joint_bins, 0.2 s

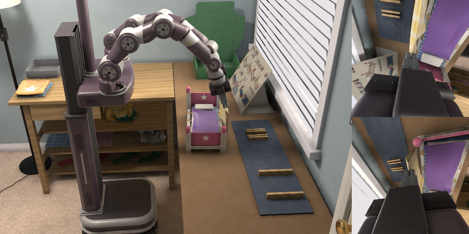R joints 5 36 21 79 -1 28 92, 583 -238 987, 28 -4 -96, -95 9 -28, 2. L joints -27 53 9 61 -7 42 -64, 594 -63 987, 27 -4 -96, -96 9 -27, 2. Torso joints 759. Base. Camera 237 -1857 1876, 6 86 -50, 100 -8 -2

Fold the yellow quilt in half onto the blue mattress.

128 128 128 128 128 128 128 4 128 128 128 128 128 128 128 5 128 128 128 128
